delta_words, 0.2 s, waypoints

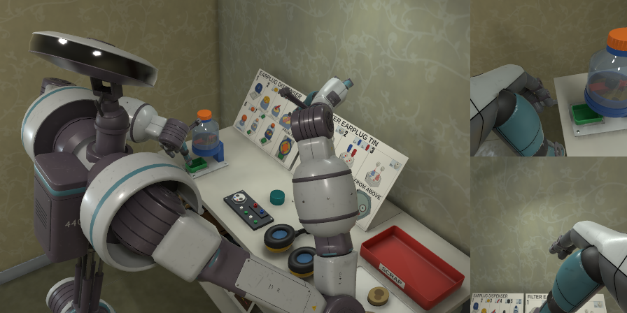R 228 632 1180, -13 55 83, 80 -43 41, 119, tips 21 -14 152, 30 130 154, 6 130 155. L -209 1035 1466, 28 92 26, 70 -1 -72, 66, tips 21 -15 153, 34 -102 155, 9 -101 155. Camera 1193, 0 58 82, 100 0 0

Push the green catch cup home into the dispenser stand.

done
